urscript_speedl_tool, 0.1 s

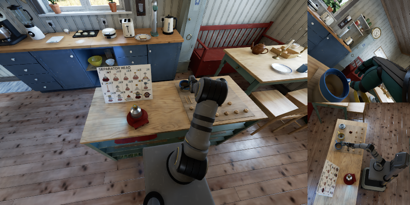R 297 567 664, 12 85 52, 18 -53 83, 22, tips 12 22 104, 18 57 105, 3 57 105. Base. Head -8 52. Camera 725, 0 79 62, 100 0 0

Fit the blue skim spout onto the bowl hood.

speedl(in_tool([0.022, -0.055, 0.096, 0.00, 0.00, 0.00]), a=5)
rq_move(186)
set_thumb([0.000, 0.000, 0.000])
set_index([0.000, 0.000, 0.000])
set_middle([0.000, 0.000, 0.000])
set_base([0.000, 0.000, 0.00])
set_head([0.00, 0.00])
